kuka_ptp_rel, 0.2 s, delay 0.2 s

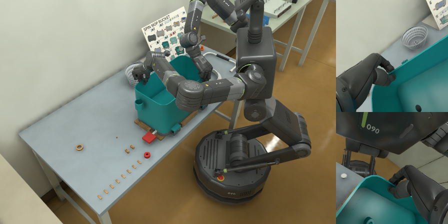R joints 138 12 -120 115 -14 50 89, 258 33 921, 0 0 -100, -85 53 0, 0, tips 14 39 124, 23 51 126, 4 51 125, -10 43 56, -22 42 51. L joints 115 40 -104 100 83 -53 32, 565 110 922, 0 0 -100, -85 53 0, 0, tips 13 -40 124, 20 -52 125, 6 -52 125, -10 -43 56, -22 -42 51. Torso joints 195. Base. Camera 260 1221 1848, 11 -70 -71, -99 -16 0

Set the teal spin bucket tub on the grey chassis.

R: PTP_REL {A1 -0.52, A2 -0.21, A3 -0.34, A4 -0.03, A5 -0.28, A6 -0.43, A7 -0.22}
R: SET_thumb({thumb_x 2.7, thumb_y -0.5, thumb_z -0.1})
R: SET_index({index_x 0.4, index_y 1.7, index_z 0.8})
R: SET_middle({middle_x -0.6, middle_y -1.4, middle_z -2.5})
L: PTP_REL {A1 0.03, A2 -0.20, A3 -0.98, A4 -0.08, A5 -0.20, A6 0.89, A7 0.28}
L: GRIP(0.2)
